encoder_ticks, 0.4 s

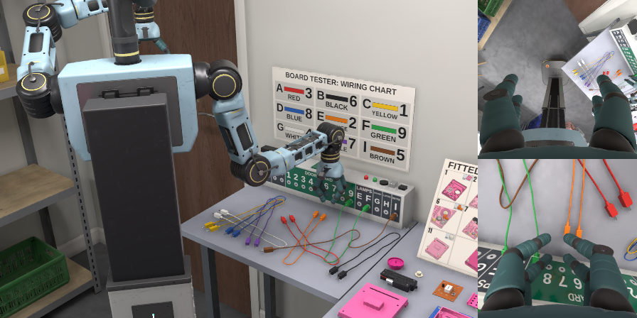R joints 0 8 63 93 3 -100 -119, 227 -574 88, 0 -1 -100, 54 84 -1, 17, tips 19 -17 131, 19 17 131, -19 17 131, -19 -16 131. L joints 121 9 -91 82 -60 98 -15, 411 -32 530, 0 0 -100, 0 -100 0, 112, tips 19 66 131, 19 -66 131, -19 -66 131, -19 66 131. Torso joints 863. Base. Camera -1314 -152 936, 91 -8 -40, -11 -99 -5
2053,2140,2762,3104,2083,916,689,17,19,-17,131,19,17,131,-19,17,131,-19,-16,131,3427,2153,1016,2979,1367,3167,1873,112,19,66,131,19,-66,131,-19,-66,131,-19,66,131,863,0,0,2048

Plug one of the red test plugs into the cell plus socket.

1923,1977,2618,3332,2096,901,524,17,19,-17,131,19,17,131,-19,17,132,-19,-16,131,3427,2151,1016,2977,1366,3167,1873,112,19,66,131,19,-66,131,-19,-66,131,-19,66,131,863,0,0,2048
